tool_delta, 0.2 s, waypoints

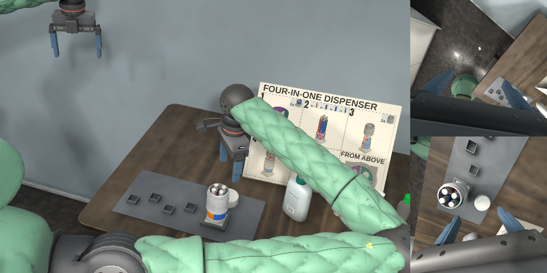R 108 767 967, -1 100 0, -33 0 95, 82. L -341 567 1221, 0 100 0, 100 0 6, 110. Camera 1661, 3 57 82, 100 -5 0

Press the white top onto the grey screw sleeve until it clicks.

R489510549500499492500 L500501500
